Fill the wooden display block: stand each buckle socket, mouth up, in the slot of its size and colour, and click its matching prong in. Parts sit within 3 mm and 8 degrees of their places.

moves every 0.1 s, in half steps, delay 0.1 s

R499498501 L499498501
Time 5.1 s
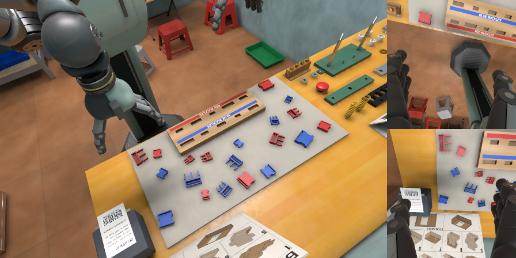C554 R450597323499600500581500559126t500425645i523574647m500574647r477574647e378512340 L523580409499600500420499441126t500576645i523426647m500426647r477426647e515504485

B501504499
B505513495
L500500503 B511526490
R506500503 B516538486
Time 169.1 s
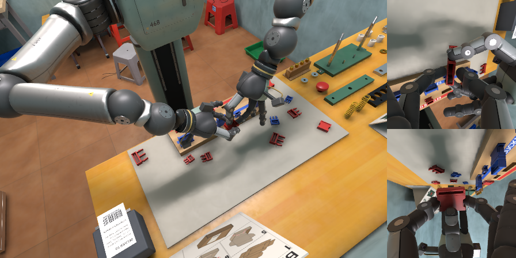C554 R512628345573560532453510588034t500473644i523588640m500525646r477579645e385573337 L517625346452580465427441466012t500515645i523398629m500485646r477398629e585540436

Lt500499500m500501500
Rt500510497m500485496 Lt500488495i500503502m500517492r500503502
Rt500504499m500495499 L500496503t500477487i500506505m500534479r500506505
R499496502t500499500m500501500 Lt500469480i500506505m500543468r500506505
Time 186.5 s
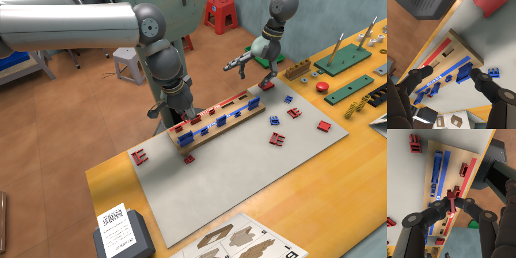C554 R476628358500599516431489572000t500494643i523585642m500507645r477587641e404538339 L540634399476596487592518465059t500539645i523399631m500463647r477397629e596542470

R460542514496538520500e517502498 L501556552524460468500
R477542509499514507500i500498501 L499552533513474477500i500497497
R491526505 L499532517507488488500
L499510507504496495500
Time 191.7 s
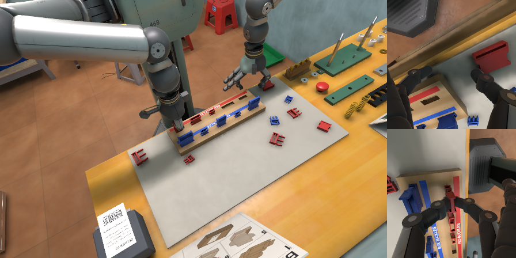C554 R468641361492599515452483586000t500494643i523581644m500507645r477587641e407540338 L541653409503600500600497493059t500539644i523400631m500462647r477398629e591545446

Rt500525484i500499500m500459468 L523512516t500503502
L525512520
L525512520t500508503
Ri500498501 L523510519t500510503
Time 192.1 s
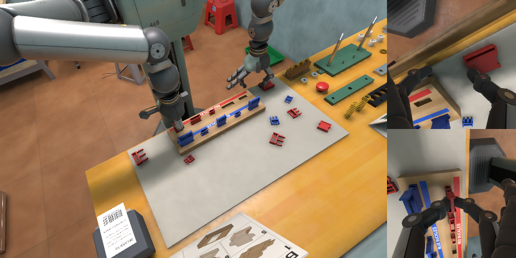C554 R468641361492599515452483586000t500494643i523580644m500507645r477587641e407540338 L545653411502600499600498493053t500533643i523400631m500462647r477398629e593546451

L516504513t500512503
L505496507t500513502
L500484503t500512501
L499472504t500507500
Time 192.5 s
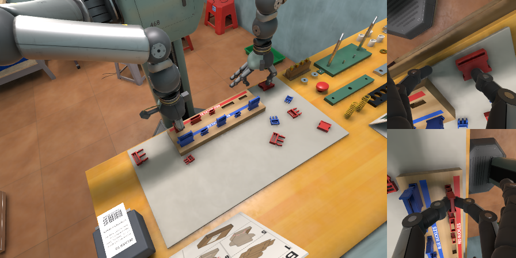C554 R468641361492599515452483586000t500494643i523578645m500507645r477587641e407540338 L548652413501600500600499493062t500542646i523400631m500462647r477398629e595547456

L499466504t500498499
L500470503t500495499e499480514
L500482503
L499492502
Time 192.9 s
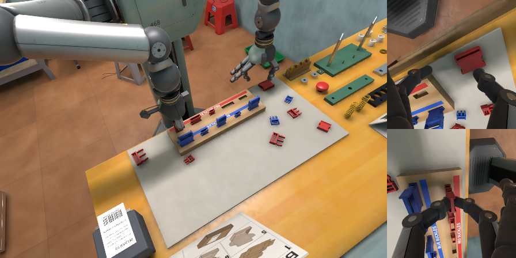C554 R468641361492599514452483586000t500494643i523578645m500507645r477587641e407540338 L548646413500600500600500493063t500543645i523400631m500462647r477398629e595544460

Lt500498500
hold
L496498499
L484486495
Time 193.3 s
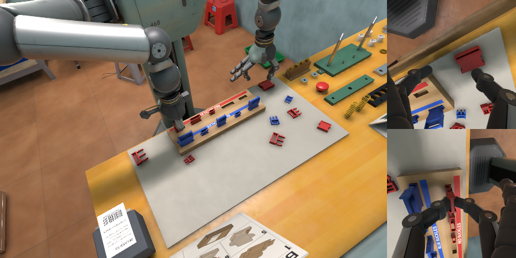C554 R468641361492599515452483586000t500494643i523578645m500507645r477587641e407540338 L548645413500600500600500493061t500541645i523400631m500462647r477398629e595543460

L472476487
L464496484
L466522485
L479522491
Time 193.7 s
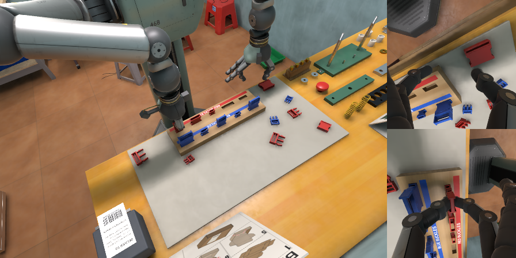C554 R468641361492599514452483586000t500494643i523578645m500507645r477587641e407540338 L542644410500600500600500493061t500541645i523400631m500462647r477398629e593540454

hold
hold
L499498504499500502500
hold
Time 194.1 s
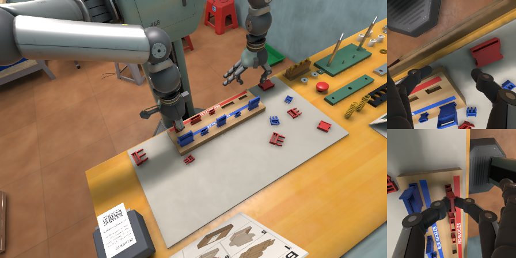C554 R468641361492599515452483586000t500494643i523578645m500507645r477587641e407540338 L541646409500600500600500493061t500540645i523400631m500462647r477398629e592542450

hold
L500512500
L499526502
L499532502
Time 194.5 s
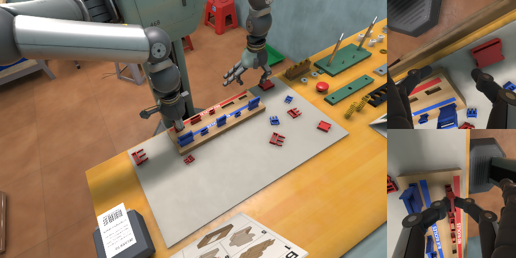C554 R468641361492599515452483586000t500494643i523578645m500507645r477587641e407540338 L541648409500600500600500493061t500540645i523400631m500462647r477398629e592543450

L499528502
L499522502e497508487
L499516502e498504490
Le503512497
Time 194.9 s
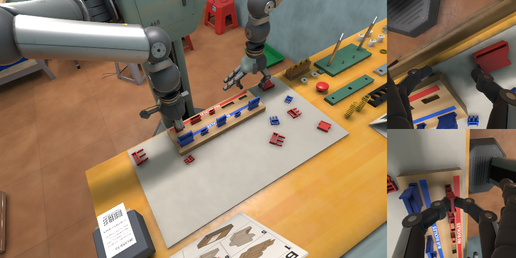C554 R468641361492599514452483586000t500494643i523578645m500507645r477587641e407540338 L541653409501600500600499493060t500540645i523400631m500462647r477398629e592545447

L502514504
L511514509
L518514512
L523512516
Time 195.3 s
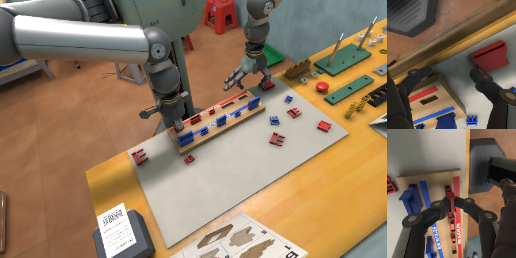C554 R468641361492599515452483586000t500494643i523578645m500507645r477587641e407540338 L542653409502600499600498493057t500537644i523400631m500462647r477398629e592545447

L525512520t500505502
L525512520t500508502
L523512519t500509502
L516504513502498504500t500511502
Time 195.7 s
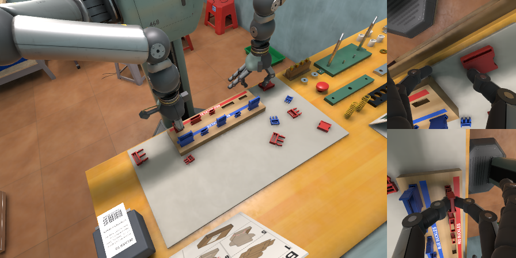C554 R468641361492599515452483586000t500494643i523578645m500507645r477587641e407540338 L546653412502600499600498493054t500533644i523400631m500462647r477398629e594546453

L506496508t500513503
L500484503t500512502
L497472503
L499466504t500499499
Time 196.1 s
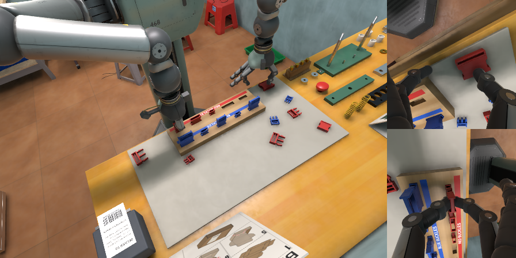C554 R469641361492599515452483586000t500494643i523578645m500507645r477587641e407540338 L548651413500600500600500494065t500545646i523400631m500462647r477398629e595546457

L500468503t500495499e497478516
L500482503e495488503
L500494500t500496499e498496499
hold
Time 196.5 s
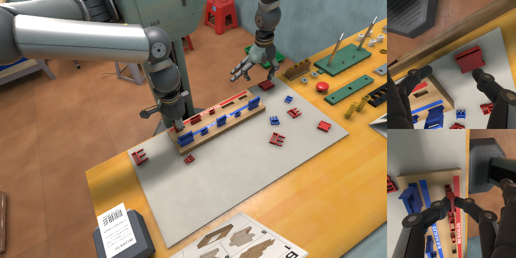C554 R468641361492599514452483586000t500494643i523578645m500507645r477587641e407540338 L548646413500600500600500494062t500542645i523400631m500462647r477398629e595543460

hold
R499508502499500502500
R497518503
R499520502
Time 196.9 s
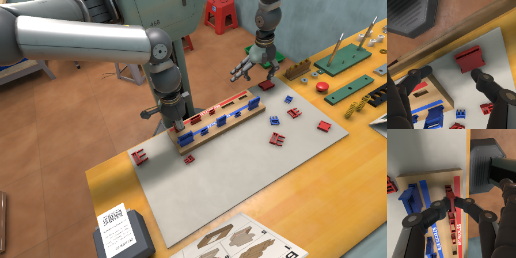C554 R468642361491599514452483586000t500494643i523578645m500507645r477587641e408540338 L548646413500600500600500494060t500540645i523400631m500462647r477398629e595543460

R497518500
R497516500
R497518500
R497518500t500526483m500460469
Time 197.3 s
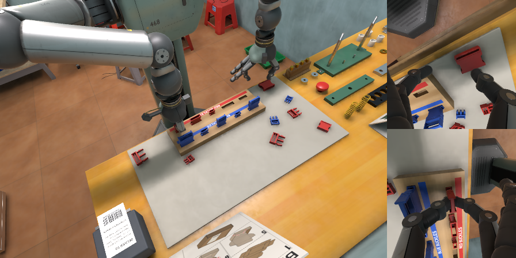C554 R468644361491599514452484586000t500494643i523578645m500507645r477587641e409542337 L548646413500600500600500494060t500540645i523400631m500462647r477398629e595543460

R496516502 L498498499
R496508502
R496498502
R496494502
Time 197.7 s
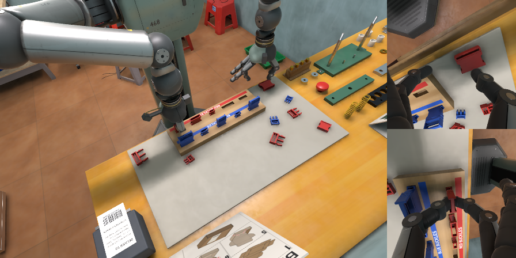C554 R468644361491599514452483586000t500494643i523578645m500507645r477587641e409542337 L548646413500600500600500494060t500540645i523400631m500462647r477398629e595543460

R497490500
R499490502 L497498503
hold
hold
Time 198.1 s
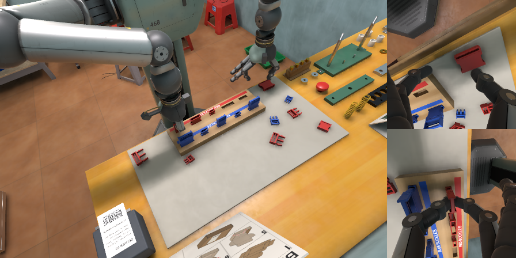C554 R468643361491599514452483586000t500494643i523578645m500507645r477587641e408542338 L548645413500600500600500494060t500540645i523400631m500462647r477398629e595543460

hold
R499502502 L500484497500496500500
R497506503t500520488m500468479 L499468492500492500500t500498500i500498498m500502500
Rt500507497m500488495 L498460480498484499500t500499500m500501500
R497504500t500499500m500500501 L500460469498478499500t500496500i500499499m500507499
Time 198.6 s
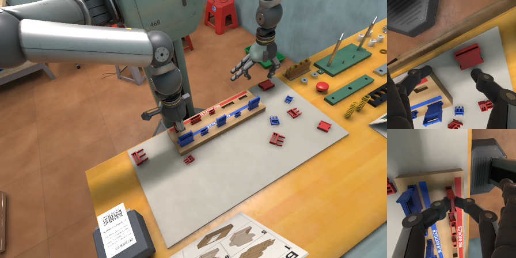C554 R468644361491599514452483586000t500494643i523578645m500507645r477587641e409542338 L548642412500600500600500496060t500540645i523400631m500462647r477398629e594541461

Rm500501500 L501464454500472500500t500499500i500497498m500501500
Rt500499500 L501468444500468500500m500501500
R499494502t500499500m500499499 L502474434500464500500t500493500i500498498m500509499r500501501
R499488502t500497500m500501499 L501480429500462500500t500499500i500498498m500501500r500500499e476484447
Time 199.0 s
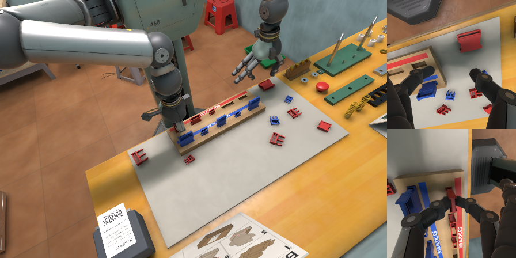C554 R468644361491599514452483586000t500492643i523578645m500510646r477587641e409542337 L549634403500600500599500517055t500538645i523399631m500465647r477398629e592537456

R499476502t500492500i500508496m500505499r500505497 L502484424500460500500t500497500i500499500m500504500e474486443
R500464500500496500500t500489501i500514492m500508500r500508494 L503490423498458499500t500501500i500499499m500496500e473494442
R508454496502478494500t500489501i500519488r500508494e493470512 L503496420498458499500m500497500r500496496e472502439
R522448489504456485500t500495501i500516489m500503501r500508494e489468514 L503500420498458499500r500496496e474508437
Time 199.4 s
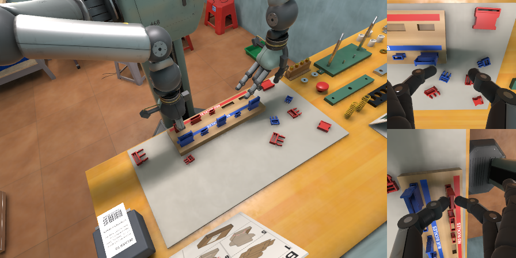C554 R468639360491599514451483586010t500486643i523584642m500514645r477590639e408539338 L549631386500600500589500545049t500535645i523397629m500469646r477401632e586534445

R539446480506436471500t500497501i500511491m500502501r500509493e477476509 L502504422497460500500i500498498r500496496e471512440
R557446474506422458500i500507495r500507494e468488508 L502510419497460500500r500496496e468516438
R568450470502416450500e466498503 L502516424498464499500r500496496e467520439
R578452468497412443500m500501500r500502498e469508500 L503522430498468499500r500496496e467524442
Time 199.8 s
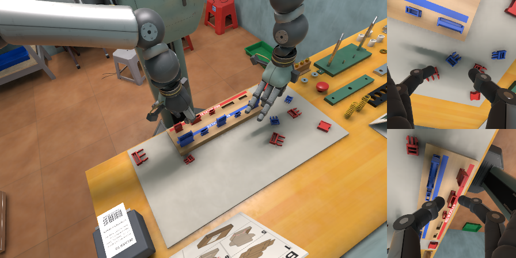C554 R477628357504598517417494555020t500480645i523600631m500518646r477600631e403534341 L550632368500600500571500571052t500536645i523400631m500466646r477401632e580536432

R585458469491412438500i500501499r500504497e475516495 L502526437498472499500
R589464470485416436500e485522493 L503532443497474500500i500497497
R590474472478424438500r500503497 L503536456497482500500
R583484477475436446500r500501499 L501542467500492500500r500496496
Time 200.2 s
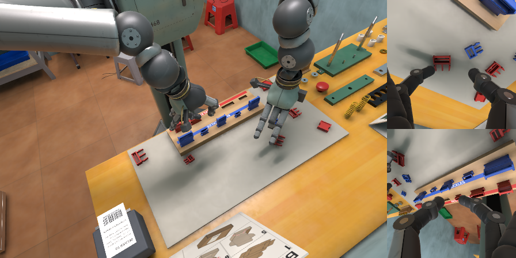C554 R496619350533591524407535494021t500480645i523602629m500519646r477602630e398536341 L551638354500600500553500585052t500536645i523399631m500466646r477401633e573541420

R569500489483462463500 L501538480498498499500
R554512497492484481500 L501534493
R532510502 L501520498r500496496
R512502504500500497500
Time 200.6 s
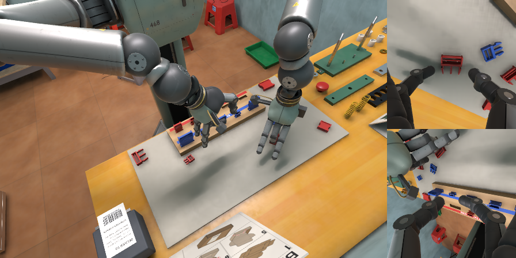C554 R511619346549583527428557460021t500480645i523603629m500519646r477603629e401541338 L551647348500600500550500587052t500536645i523399631m500466646r477402633e571547415

R500498503
Lr500496496
hold
hold
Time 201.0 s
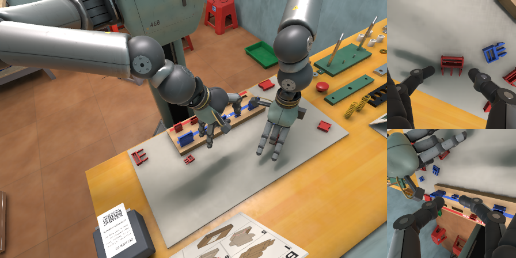C554 R513619346550582527428557460021t500480645i523603629m500519646r477603629e402542338 L551648348501600500550500587052t500536645i523400631m500466646r477402633e571548415

L500498503
L502498504r500496496
hold
hold
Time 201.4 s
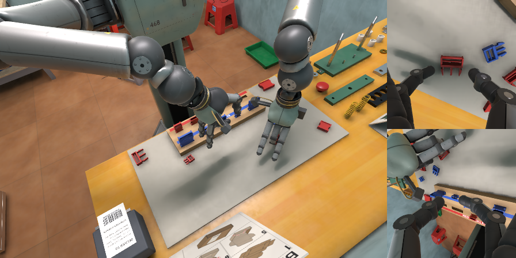C554 R513619346550582527428557460021t500480645i523603629m500519646r477603629e402542338 L552648348501600500550500587052t500536645i523400631m500466646r477402633e571548415

R500500503 Lr500494494
hold
R500498503 L497506503500498500500
L496518505r500496496
Rt500501500m500499500 L498524506502498501500
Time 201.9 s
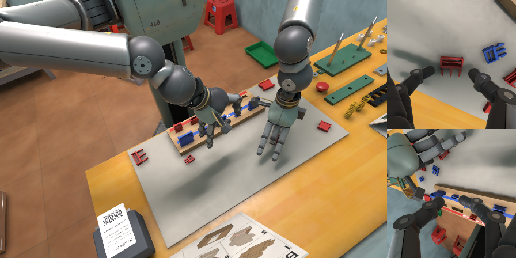C554 R513619346550582527428557460021t500480645i523603629m500519646r477603629e402542338 L551649349501600500549500587052t500536645i523400631m500466646r477401632e571548415

R499498502t500505499i500498502m500493498r500498502 L499526504
R499496502t500501500i500500501m500499500r500499500 L499522502
Rt500503499m500495499r500499501 L499518502
R497496503t500499500m500502501r500501499 L500510503t500497500i500498498m500503500r500496496
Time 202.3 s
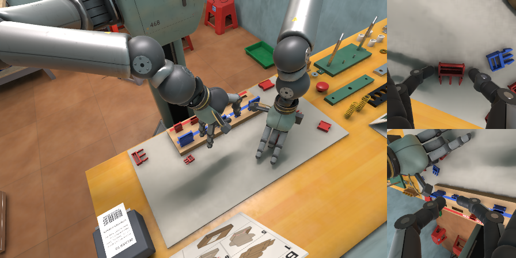C554 R513619346550582527428557460016t500482645i523602629m500516646r477601630e402542338 L551655349500600501549499587052t500536645i523400631m500466646r477402633e571552414

L500500503t500495500m500505500
R499496502i500501499m500502501
Ri500502498 Lt500495500
R497496500 Lt500495500m500504500
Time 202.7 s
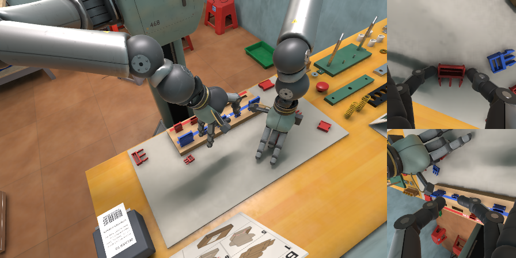C554 R513618346550582527428557460017t500482644i523601631m500517647r477603629e402542338 L551655349500600501549500587045t500532645i523400632m500470646r477402633e571553414

Lt500495500m500504500
Lm500505500
R499496502 L500496503t500497499m500505499r500496496
L500492503t500492498i500500499m500514497r500498499
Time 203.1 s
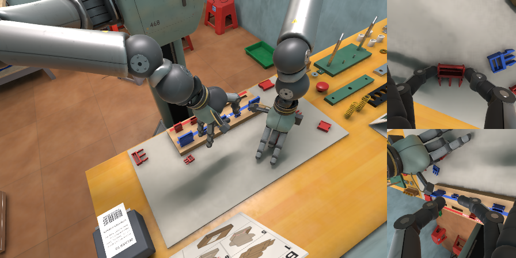C554 R512618346550582527428557461018t500481644i523601631m500517647r477603629e401541338 L551655349500600501549500587040t500529645i523400632m500471647r477402633e571553414

L499488502t500486496i500503503m500522493r500502501
R500500503 L497478503t500485496i500506505m500522493r500505504
L497468503500498500500t500484495i500506504m500523492r500506505
R500500503 L493456505497490503500i500506504m500522493r500507505e502476510
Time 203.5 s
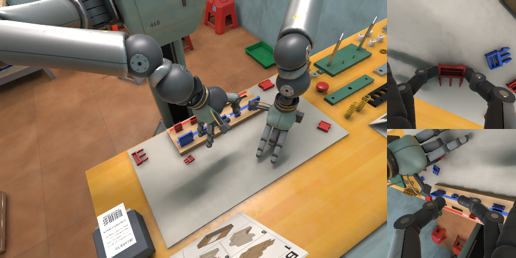C554 R512618346550582527428557460018t500481644i523601631m500517647r477603629e401541338 L551652349500600500549500587036t500528645i523405635m500474646r477404635e571551414

R502500504 L488446506494476511500t500485496i500504503m500521494
L479440506491464521500t500486496i500507504m500520494
R502500504 L472440509489454532500
L466440511490450544500t500487497i500503502m500520494r500497498
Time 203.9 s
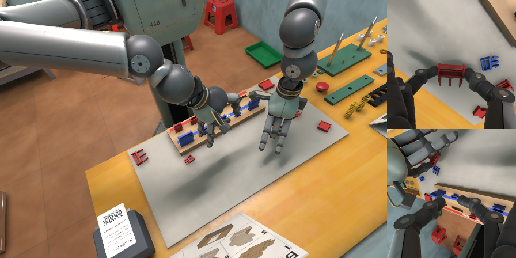C554 R513618346550582527428557460018t500481644i523601631m500517647r477603629e402541338 L547640349490599494529508595036t500527645i523412640m500473646r477415642e576547420

R500502503 L457444512490448554500t500488497i500504502m500519494
L447452511493448559500i500504502e561550578
R500500503 L443460510496450562500i500503501m500518495e552558576
L439470505499456564500i500503501
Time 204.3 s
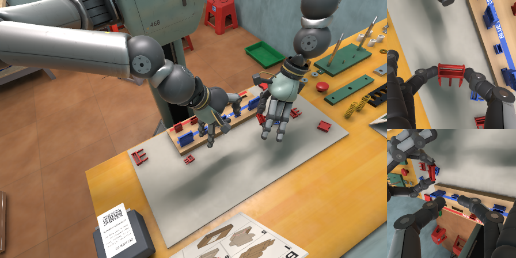C554 R513619346550582527428557460018t500481644i523601631m500517647r477603629e402542338 L537629351457588478485517597037t500527645i523417643m500473646r477414642e589554436

R499500502 L440482500502462564500i500503501
L447494496501470555500t500489497i500504502
L454508493499480546500
R499500502 L468510495498490532500
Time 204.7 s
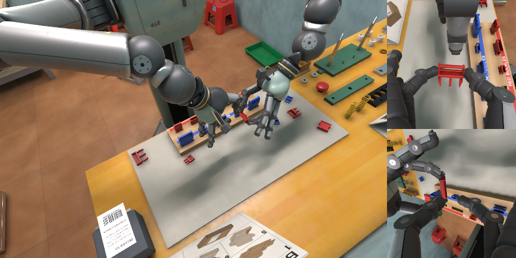C554 R513619346550582527428557460018t500481644i523601631m500517647r477603629e402542338 L525625350432564464456503590037t500527645i523421644m500473646r477414642e596569448

L486506499
L494500501499498504500
hold
hold
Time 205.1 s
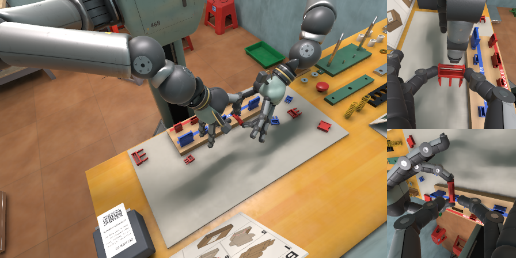C554 R513619346550582527428557460018t500481644i523601631m500517647r477603629e402542338 L522627349428557461453499588037t500527645i523422645m500473646r477414642e596576451

hold
R499498502
L497500500
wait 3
R509510505498502506500
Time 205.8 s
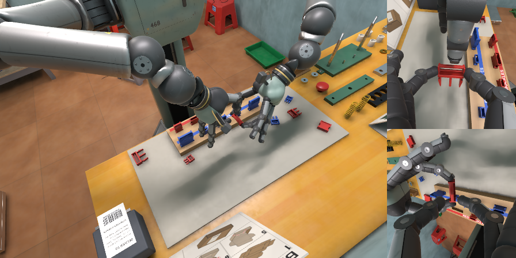C554 R513619346550582527428557460018t500481644i523601631m500517647r477603629e402542338 L522627349427557461453499588037t500527645i523422645m500473646r477414642e596576451

R519520505497504513500
R519522508497502510500
R512518507
R503512505
